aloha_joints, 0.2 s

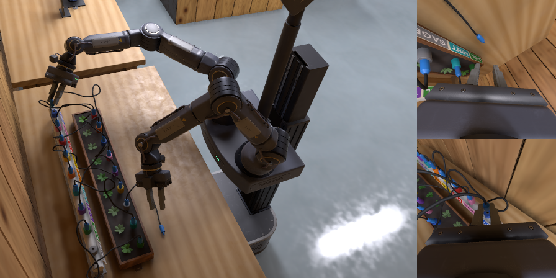R joints 42 68 72 47 138 -59 -55, 728 -315 180, 55 56 -62, 71 -70 0, 13. L joints -33 48 -22 95 -49 66 92, 500 223 125, 7 67 -74, -72 55 42, 29. Torso joints 501. Base. Camera 767 863 1326, -35 -54 -76, -90 41 13
[-0.576, 0.842, -0.391, 1.651, -0.863, 1.147, 1.598, 0.26, 0.739, 1.179, 1.261, 0.823, 2.412, -1.022, -0.965, 0.12, 0.501, 0.000, 0.000, 0.000]

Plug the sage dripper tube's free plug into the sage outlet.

[-0.579, 0.888, -0.466, 1.685, -0.827, 1.047, 1.928, 0.26, 0.739, 1.179, 1.261, 0.823, 2.412, -1.022, -0.965, 0.00, 0.501, 0.000, 0.000, 0.000]
